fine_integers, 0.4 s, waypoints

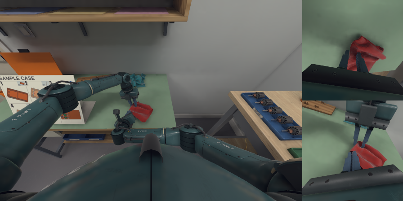R 478 141 49, 90 0 -44, 24 -85 47, 2. L 556 121 39, -13 -17 -98, -15 -97 19, 22. Base. Head 0 48. Camera 108 0 578, 67 0 -74, 0 -100 0
47824,14135,4902,23519,6744,14663,189,55583,12132,3883,29478,-2452,-1785,2245,0,0,0,-1,8369

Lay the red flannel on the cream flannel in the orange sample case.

47822,14141,4907,23513,6752,14662,0,56115,12098,5531,29791,-2842,-1241,2843,-7,-1,0,9,8369
